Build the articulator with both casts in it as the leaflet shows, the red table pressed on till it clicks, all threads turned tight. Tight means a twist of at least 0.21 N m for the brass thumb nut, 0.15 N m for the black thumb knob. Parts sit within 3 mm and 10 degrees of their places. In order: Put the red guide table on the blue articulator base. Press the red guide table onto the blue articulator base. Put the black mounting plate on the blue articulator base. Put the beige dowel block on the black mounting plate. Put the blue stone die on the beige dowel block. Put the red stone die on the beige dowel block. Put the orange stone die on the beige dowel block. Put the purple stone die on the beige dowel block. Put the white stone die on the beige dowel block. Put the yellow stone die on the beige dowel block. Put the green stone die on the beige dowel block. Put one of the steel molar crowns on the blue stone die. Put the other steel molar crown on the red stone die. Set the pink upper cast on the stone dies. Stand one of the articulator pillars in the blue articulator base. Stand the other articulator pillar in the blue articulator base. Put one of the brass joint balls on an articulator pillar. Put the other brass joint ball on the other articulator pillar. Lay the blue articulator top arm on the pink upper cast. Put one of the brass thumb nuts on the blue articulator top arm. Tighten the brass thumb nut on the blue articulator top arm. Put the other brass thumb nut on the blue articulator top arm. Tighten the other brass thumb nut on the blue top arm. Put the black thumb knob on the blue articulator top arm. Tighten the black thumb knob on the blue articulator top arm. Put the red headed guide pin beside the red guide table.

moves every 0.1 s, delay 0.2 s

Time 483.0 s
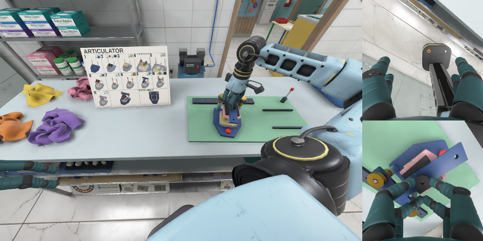C550 R556596355499600500415499448020t518482630i519518631m481506627r481496626e607543297 L414575264500600500584500554112t519566631i519434631m481434631r481566631e381533196 E467550

R510497498500565499500
R508497496500556499500
R506496496499541500500
R503496497499523500500
hold
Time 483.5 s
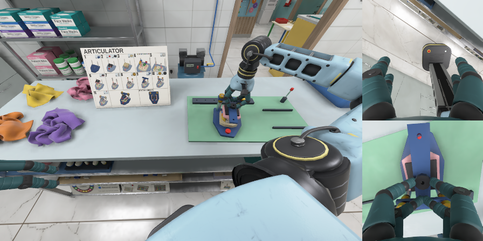C550 R560596356500600501408500539020t519482630i519518631m481506627r481496626e608541295 L414575264500600500584500554112t519566631i519434631m481434631r481566631e381533196 E467550

hold
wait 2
R500497498500500500500t500513496i500480492m500488494r500512494
Rt500501500i500499500m500501500r500501500
Rt500498500i500502500m500502500r500498500
Rt500496500i500504500m500504500r500496500
